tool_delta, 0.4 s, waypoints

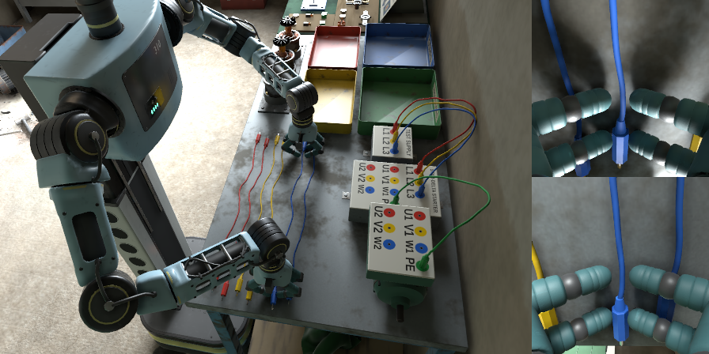R -58 901 434, 0 100 0, 98 0 -18, 11, tips 19 -13 109, 19 14 109, -19 13 107, -19 -14 109. L 34 901 880, 0 100 0, -98 0 19, 11, tips 19 14 109, 19 -14 109, -19 -14 109, -19 14 109. Base. Camera 894, -7 75 66, 100 9 0

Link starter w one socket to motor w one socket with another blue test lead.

R500500501501500500489t500508500i500492500m500502502r500500500 L501500500500500500489t500492500i500508500m500499500r500500501 B500500500
